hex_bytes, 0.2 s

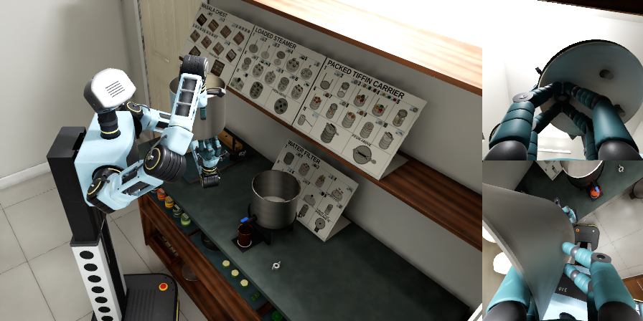R -117 703 1128, -1 95 30, 7 30 -95, 0, tips 19 -7 129, 19 6 131, -19 7 130, -19 -6 130. L -83 832 1192, 0 -100 0, -55 0 83, 0, tips 19 7 130, 19 -7 130, -19 -8 130, -19 6 131. Base. Camera 1317, 3 62 78, 100 -5 0

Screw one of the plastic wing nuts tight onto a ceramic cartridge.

800800800800800800FFF8008008008008008008008008008008008007FF7FE7E0800800800FFF800800800800800800800800800800800800800800800
